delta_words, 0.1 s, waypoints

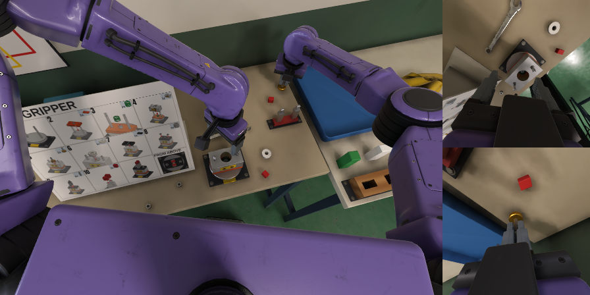R 234 630 555, 7 97 23, -96 0 29, 9. L 10 532 261, 0 100 0, 71 0 -71, 74. Base. Head 6 66. Camera 679, 0 91 41, 100 0 0

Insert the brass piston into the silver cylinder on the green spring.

R left 38 up 55 near 57 tipnear 1 cw 11 tipleft 1 close 9 L left 18 down 21 away 87 ccw 38 open 6 B500500500 E497496
